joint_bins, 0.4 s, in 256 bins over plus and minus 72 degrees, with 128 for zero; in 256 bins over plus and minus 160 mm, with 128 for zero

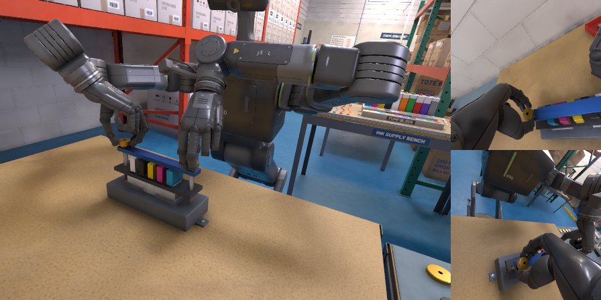R joints 100 29 -71 77 123 -103 -77, 485 -104 941, -1 0 -100, -71 71 1, 22, tips 15 27 124, 24 65 125, 7 65 125, -10 40 66, -21 39 59. L joints 120 29 -93 116 72 -98 103, 488 84 942, 0 0 -100, -94 -33 0, 22, tips 15 -27 124, 23 -64 125, 6 -65 125, -10 -40 66, -21 -39 59. Torso joints 172. Base. Camera 884 333 1161, -84 -38 -38, -44 89 9

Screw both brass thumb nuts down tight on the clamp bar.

131 152 124 163 107 173 205 14 130 139 124 127 122 126 127 122 126 128 128 125 129 128 126 120 150 136 129 140 173 39 13 128 117 124 127 134 126 127 134 126 128 128 125 129 128 125 127 128 128 128
